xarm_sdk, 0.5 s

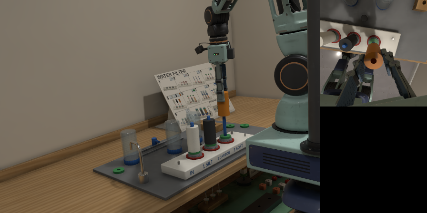R 375 -119 1085, 0 0 -100, 41 -91 0, 40. Base. Camera -392 891 1353, 72 -66 -22, -69 -72 -11
arm.set_servo_cartesian([375.4, -118.9, 1085.0, 179.9, 0.1, 24.1])
arm.set_gripper_position(244)
base.move(0.0, 0.0, 0.0)

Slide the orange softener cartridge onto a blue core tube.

arm.set_servo_cartesian([375.8, -118.8, 1019.0, 179.8, 0.0, 24.1])
arm.set_gripper_position(185)
